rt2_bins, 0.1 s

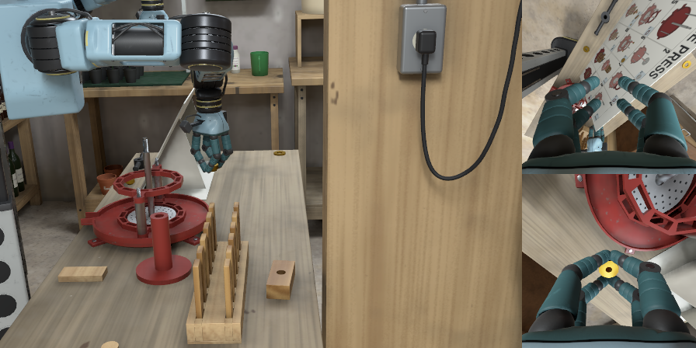R 400 -89 140, 0 -1 -100, -49 87 -1, 0, tips 19 -4 131, 19 7 131, -19 3 129, -19 -4 129. L 362 261 350, 0 0 -100, 96 27 0, 24, tips 19 20 131, 19 -20 131, -19 -20 131, -19 20 131. Base. Camera -3 -1418 596, 35 88 -33, 93 -38 -3

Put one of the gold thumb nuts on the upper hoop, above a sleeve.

0 116 141 133 128 129 147 255 128 128 128 128 128 128 128 128 128 128 128 128 128 128 128 128 128 128 200 128 128 128 128 128 128 128 128 128 128 128 128 128 128 128
